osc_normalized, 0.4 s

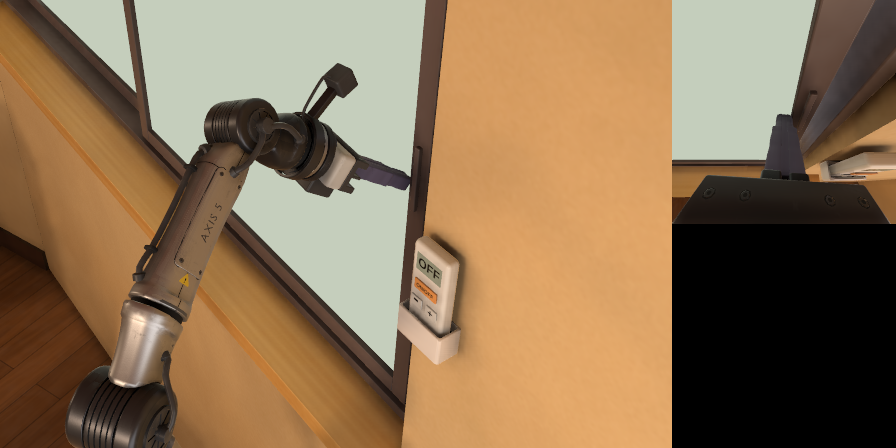R 192 -262 1400, 30 -76 -57, -93 -36 -1, 0. Camera -598 -27 2008, 76 -16 -64, -19 -98 2

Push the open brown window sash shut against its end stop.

[-0.119, -0.057, 0.001, 0.012, 0.002, -0.004, 1.00]
